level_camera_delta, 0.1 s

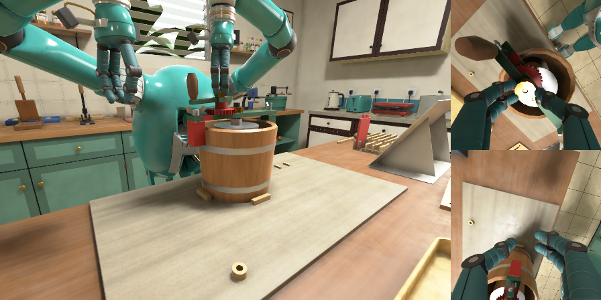R -200 11 422, -2 100 1, -78 -2 62, 29, tips 0 -24 145, 12 22 146, -12 22 146. L -9 -2 558, -1 100 0, 9 1 100, 26, tips 0 23 146, 12 -24 147, -12 -19 146. Base. Camera 296, 0 28 96, 100 0 0

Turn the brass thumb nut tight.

R500500500500500500501t500499501i500500500m500500500 L498497501500500500506t500503500i500496500m500497500 B500500500
